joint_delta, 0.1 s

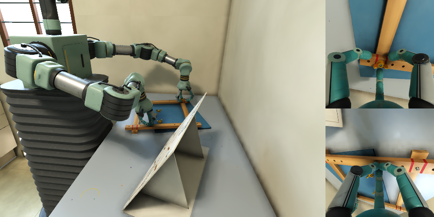R joints 74 16 -93 114 -155 99 95, 436 32 45, 26 16 -95, -88 44 -17, 0, tips 0 -9 146, 5 3 146, -7 2 147. L joints 87 40 -110 55 -104 84 -139, 607 397 37, 0 0 -100, -62 -78 0, 43, tips 0 30 133, 28 -12 133, -25 -15 132. Torso joints 382. Base. Camera 584 -795 500, -9 91 -41, 99 11 1

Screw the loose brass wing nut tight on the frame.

R498499498496499499499500t500503498i497499498m506497497 L493503518496486512831499t500500500i497497500m500500500 B500500500
